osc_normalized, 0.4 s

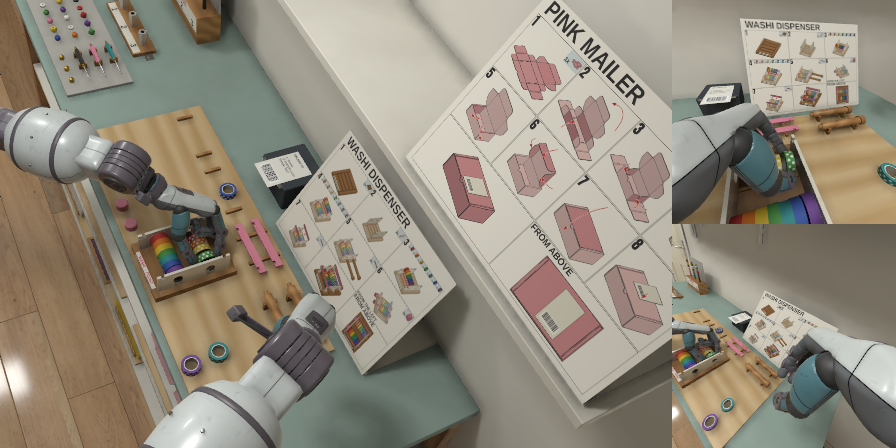R 755 -346 294, -12 29 -95, 92 40 0, 26, tips 21 35 153, 30 81 155, 6 81 155. L 755 9 58, 1 -53 -84, -100 -3 1, 20, tips 22 -30 153, 23 -84 155, 9 -56 78. Base. Camera 403 -839 1388, 39 48 -79, 88 -45 16

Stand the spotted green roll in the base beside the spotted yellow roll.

[0.000, 0.000, 0.000, 0.000, 0.000, 0.000, 0.56, 0.000, 0.000, 0.000, 0.000, 0.000, 0.000, 0.000, 0.000, 0.000, 0.000, 0.094, -0.005, 0.000, 0.000, 0.000, 0.92, 0.000, 0.000, 0.000, 0.000, 0.000, 0.000, 0.000, 0.000, 0.000, 0.000, 0.000, 0.000]
